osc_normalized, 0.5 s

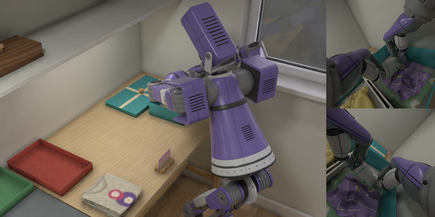R 641 -246 70, 7 4 -100, 88 47 8, 0, tips 16 39 124, 22 51 126, 4 47 126, -13 47 122. L 597 -168 73, 18 -24 -95, -98 -2 -18, 0, tips 14 -44 123, 22 -53 126, 4 -43 122, -13 -47 122. Base. Camera -1085 958 1281, 72 -42 -55, -50 -87 0

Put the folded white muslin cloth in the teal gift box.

[-0.127, -0.067, -0.023, -0.043, 0.077, 0.001, 1.00, 0.000, 0.000, 0.000, 0.000, 0.000, 0.000, 0.000, 0.000, 0.000, 0.000, 0.000, 0.000, -0.129, -0.069, -0.023, -0.016, 0.016, 0.002, 1.00, 0.000, 0.000, 0.000, 0.000, 0.000, 0.000, 0.000, 0.000, 0.000, 0.000, 0.000, 0.000, 0.000, 0.000, 0.000]
